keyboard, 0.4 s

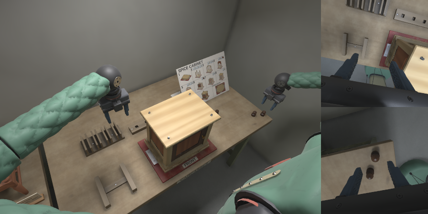R 709 902 843, -1 100 -1, 53 0 -85, 56. L -175 626 515, 0 100 -1, 85 0 53, 70. Base. Camera 998, 1 74 67, 100 -1 0

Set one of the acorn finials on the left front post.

R> d2 f59 s2
